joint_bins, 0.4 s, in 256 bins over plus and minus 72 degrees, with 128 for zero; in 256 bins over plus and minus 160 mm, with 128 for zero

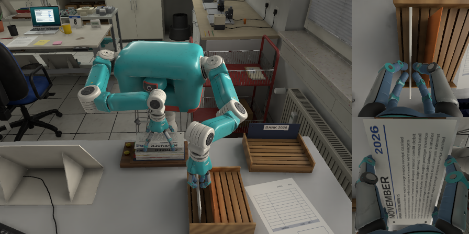R joints 89 11 -66 89 -98 97 128, 377 70 835, 0 0 -100, -83 56 0, 126, tips 0 -82 117, 81 0 118, 0 81 118, -84 0 116. L joints 74 33 -30 58 -124 112 172, 610 268 868, 0 1 -100, -83 56 1, 17, tips 0 16 123, 16 0 123, 0 -15 123, -15 0 123. Torso joints 322. Base. Camera 1230 325 1583, -80 -17 -57, -19 98 -2

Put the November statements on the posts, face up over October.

127 128 127 128 127 127 128 255 128 128 128 127 128 129 128 128 128 128 128 128 126 128 128 128 128 126 128 35 128 128 128 128 128 128 128 128 128 128 128 128 128 128 128 128
